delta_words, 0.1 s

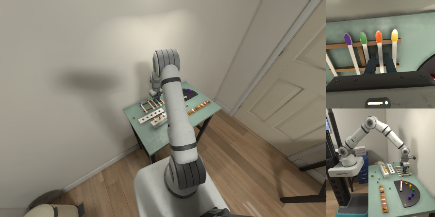R -52 686 689, 0 100 0, 82 0 57, 21. Camera 706, 0 76 65, 100 0 0

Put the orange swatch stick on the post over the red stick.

R close 21
